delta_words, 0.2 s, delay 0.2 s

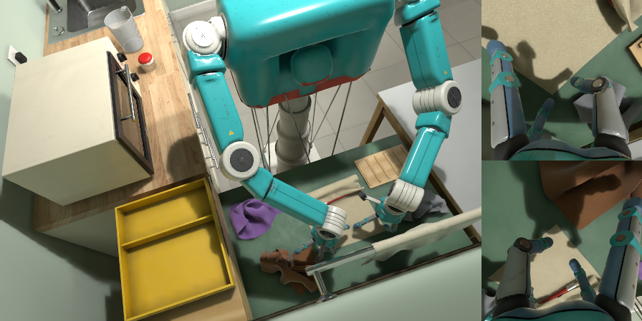R 136 981 208, 1 100 0, -41 0 91, 40, tips 0 -27 123, 96 0 109, 0 27 123, -90 0 114. L 335 983 272, 1 100 0, -27 0 96, 40, tips 0 27 123, 92 0 112, 0 -27 123, -96 0 108. Base. Camera 1773, -12 88 46, 99 14 0

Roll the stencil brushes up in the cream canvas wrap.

R down 11 near 4 tipaway 0 close 1t500500500i500500500m500500500r497500497 L left 2 down 11 near 4 close 1t500500500i503500497m500500500r500500500 B500500500
